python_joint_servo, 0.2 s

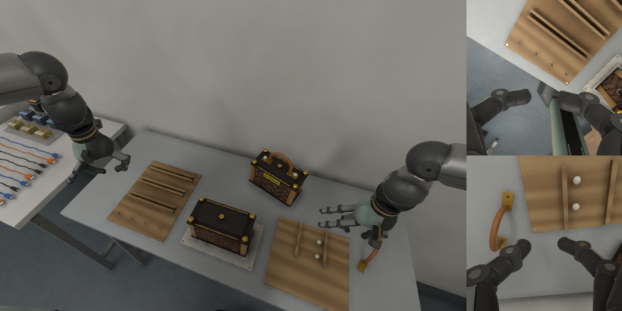R joints 97 64 -118 119 -69 -7 70, 413 -330 143, -1 1 -100, 30 95 0, 29, tips 0 -24 145, 23 101 131, 0 23 146, -23 102 129. L joints 117 64 -123 106 -79 8 -125, 484 401 253, 0 0 -100, 27 -96 0, 25, tips 0 22 129, 23 -98 133, 0 -21 131, -23 -103 129. Torso joints 860. Base. Camera 133 7 759, 66 6 -75, 9 -100 0
right.servo_j([1.697, 1.117, -2.067, 2.079, -1.206, -0.127, 1.229])
right.gripper.move(0.029)
right.move_thumb(0.000, -0.024, 0.145)
right.move_index(0.023, 0.101, 0.131)
right.move_middle(0.000, 0.023, 0.146)
right.move_ring(-0.023, 0.102, 0.129)
left.servo_j([2.040, 1.119, -2.146, 1.849, -1.371, 0.148, -2.184])
left.gripper.move(0.025)
left.move_thumb(0.000, 0.022, 0.129)
left.move_index(0.023, -0.098, 0.133)
left.move_middle(0.000, -0.021, 0.131)
left.move_ring(-0.023, -0.103, 0.129)
torso.move(0.860)
base.move(0.000, 0.000, 0.000)

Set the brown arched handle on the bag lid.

right.servo_j([1.703, 1.244, -2.089, 2.004, -1.198, -0.121, 1.250])
right.move_index(0.023, 0.103, 0.129)
right.move_ring(-0.023, 0.102, 0.130)
left.servo_j([2.036, 1.117, -2.147, 1.848, -1.367, 0.145, -2.184])
left.gripper.move(0.026)
left.move_index(0.023, -0.102, 0.129)
left.move_ring(-0.023, -0.102, 0.129)
torso.move(0.861)
